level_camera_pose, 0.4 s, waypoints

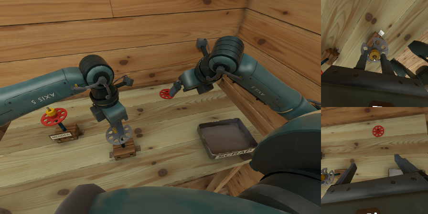R 93 322 406, -22 83 51, 91 -1 41, 110. L -142 391 290, 0 100 1, 66 0 -75, 36. Base. Head -25 46. Camera 1354, 0 71 70, 100 0 0
R523581352478583551591499541110 L464598323500600501566500425036 B500500500 E500500

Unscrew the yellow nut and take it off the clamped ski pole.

R523580352477583551591499541110 L464598323500600501482501402036 E502498
